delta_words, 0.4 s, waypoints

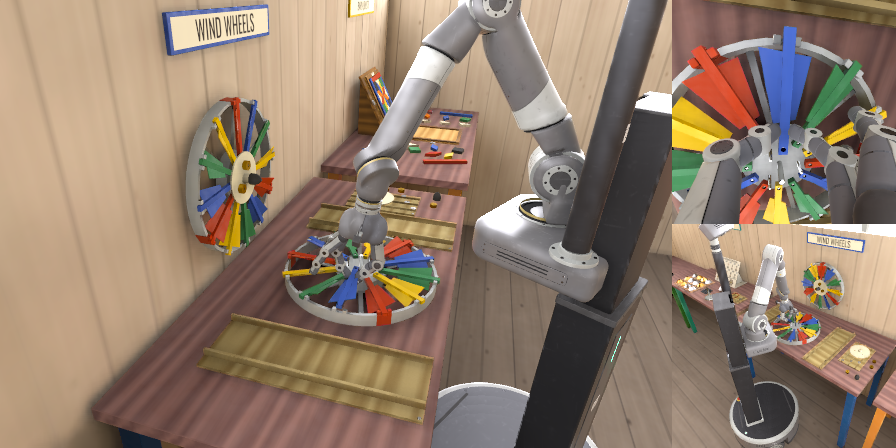R 59 635 983, -14 99 2, -95 -14 28, 8, tips 0 -16 175, 30 93 177, 0 15 177, -30 93 177. Base. Camera 1520, 1 46 89, 100 -2 0

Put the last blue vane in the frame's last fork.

R down 2 tipnear 1 tipleft 1 close 8t500509497i500501500m500487495r500501500 B500500500
